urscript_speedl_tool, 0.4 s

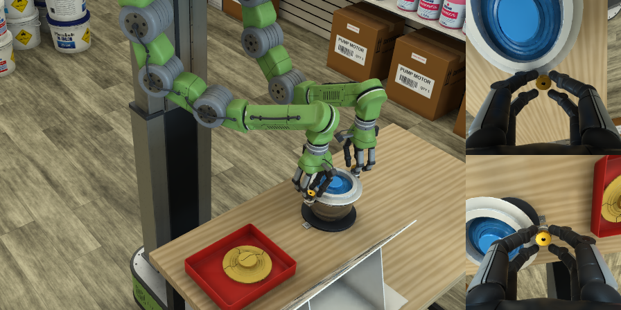R 247 1068 1243, 0 100 -1, -88 -1 -48, 15, tips 19 -16 147, 18 16 147, -18 16 147, -18 -16 147. L 399 1067 1367, 0 100 0, -31 0 95, 15, tips 18 16 146, 18 -16 146, -18 -16 146, -18 16 147. Base. Camera 2049, 1 60 80, 100 -2 0

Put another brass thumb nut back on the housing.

speedl(in_tool([-0.001, 0.001, 0.010, 0.02, 0.00, -1.52]), a=5) # right
rq_move(224) # right
set_thumb([0.000, 0.000, 0.000]) # right
set_index([0.000, 0.000, 0.000]) # right
set_middle([0.000, 0.000, 0.000]) # right
set_ring([0.000, 0.000, 0.000]) # right
speedl(in_tool([0.001, -0.001, 0.010, -0.02, 0.00, -1.59]), a=5) # left
rq_move(224) # left
set_thumb([0.000, 0.000, 0.000]) # left
set_index([0.000, 0.000, 0.000]) # left
set_middle([0.000, 0.000, 0.000]) # left
set_ring([0.000, 0.000, 0.000]) # left
set_base([0.000, 0.000, 0.000])
